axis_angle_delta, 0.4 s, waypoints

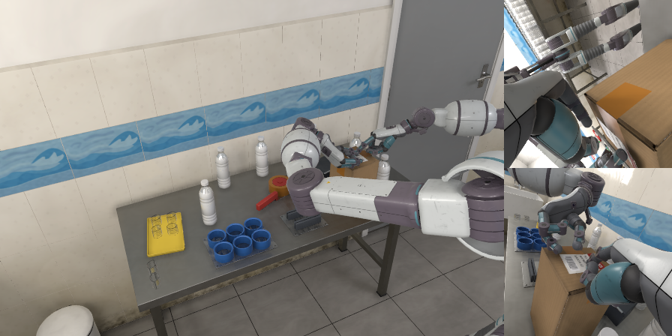R 676 -139 1027, 1 37 -93, 70 66 27, 0, tips 44 96 117, 40 137 150, 8 50 80. L 673 -34 1072, -20 -94 -26, 91 -28 30, 8, tips 22 -38 153, 23 -78 155, 9 -54 93. Base. Camera -314 980 1942, 74 -39 -55, -50 -86 -5

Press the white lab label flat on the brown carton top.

right position: 0.0 0.0 -0.4; rotation: -0.79 0.53 -0.30 0.9; thumb: 0.1 0.0 0.0; index: -0.1 -0.8 0.3; middle: 0.0 -0.1 0.0
left position: 0.2 0.6 0.4; rotation: -0.13 0.65 -0.75 0.1; gripper: 0.8; thumb: 0.0 0.0 0.0; index: 0.0 0.0 0.0; middle: 0.0 0.0 0.0
base: 0.0 0.0 0.0
